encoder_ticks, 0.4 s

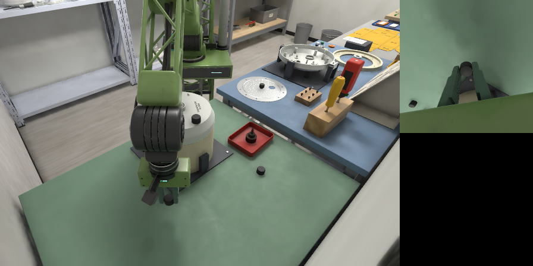R joints 4 50 80 0 50 -1, 998 -72 53, 0 0 -100, -6 -100 0, 25. Torso joints 568. Base. Camera 1347 -14 585, -75 4 -66, 5 100 0
2098,2613,2960,2049,2616,2033,25,568,0,0,2048

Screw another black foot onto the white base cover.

2098,2552,2930,2049,2711,1972,15,568,0,0,2048
